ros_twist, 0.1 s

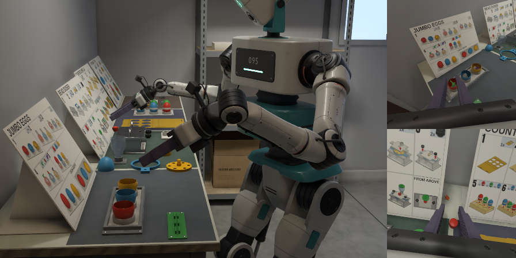R 352 -746 872, 75 -37 -54, -45 -89 0, 40. L 632 224 987, 45 -69 -57, -84 -55 0, 25. Base. Camera 1081 1181 1325, -50 -83 -24, -86 51 1

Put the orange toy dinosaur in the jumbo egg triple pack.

right_twist: {linear: {x: 0.055, y: -0.027, z: -0.018}, angular: {x: -0.03, y: 0.04, z: 0.35}}
right_gripper: {position: 0.037}
left_twist: {linear: {x: 0.000, y: 0.000, z: 0.000}, angular: {x: 0.00, y: 0.00, z: 0.00}}
left_gripper: {position: 0.025}
cmd_vel: {linear: {x: 0.000, y: 0.000}, angular: {z: 0.00}}
